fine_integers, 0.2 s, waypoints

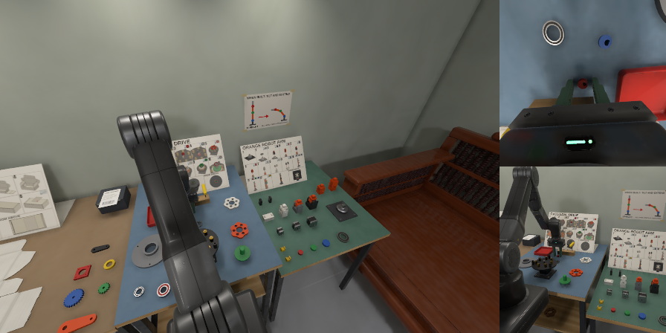R 611 38 13, 0 0 -100, -3 100 0, 36. Base. Camera -85 -29 740, 76 -27 -58, -33 -94 0
61140,3808,1345,396,-31385,78,3565,0,0,0

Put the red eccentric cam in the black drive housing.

61178,3811,1350,395,-31397,72,0,3,-11,0
